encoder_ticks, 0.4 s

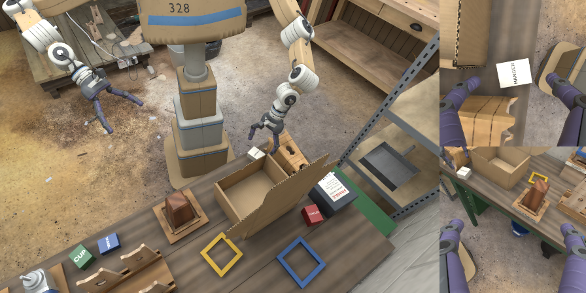R joints 17 76 -18 118 -45 2 155, 432 -312 280, 57 56 -60, 76 -64 11, 126, tips 0 -74 146, 0 74 147. L joints 62 14 -59 42 -68 -20 128, 516 154 82, 15 -31 -94, -89 -45 0, 88, tips 0 53 147, 0 -52 147. Torso joints 706. Base. Camera 1037 -179 896, -55 17 -81, 25 97 4
2247,2909,1843,3391,1537,2070,3810,126,0,-74,146,0,74,147,2751,2204,1378,2528,1276,1822,3505,88,0,53,147,0,-52,147,706,0,0,2048

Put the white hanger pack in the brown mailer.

2247,2909,1843,3388,1537,2072,3808,126,0,-74,146,0,74,147,2742,2183,1366,2480,1312,1834,3472,79,0,48,147,0,-47,147,706,0,0,2048
